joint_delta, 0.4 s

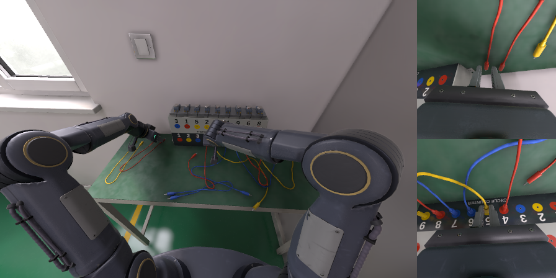R joints -40 32 -7 94 -49 43 62, 547 -1 868, 60 0 -80, 0 100 0, 11. L joints 16 25 4 85 2 39 -44, 603 311 835, 52 -23 -82, 41 91 0, 22. Torso joints 313. Base. Camera 56 6 1334, 75 5 -66, 6 -100 0

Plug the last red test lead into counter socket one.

R518536493467493477493490 L501536503486500482493478 B500500500
